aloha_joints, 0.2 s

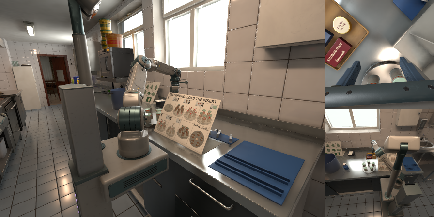R joints -54 47 -48 72 31 78 54, 591 272 179, -3 -6 -100, -71 -70 6, 82. Torso joints 564. Base. Camera -233 -610 429, 59 76 -25, 79 -62 -3
[-0.945, 0.813, -0.844, 1.250, 0.533, 1.361, 0.937, 0.75, 0.564, 0.000, 0.000, 0.000]

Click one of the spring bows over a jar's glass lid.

[-0.833, 0.826, -0.839, 1.246, 0.543, 1.369, 0.894, 0.75, 0.564, 0.000, 0.000, 0.000]
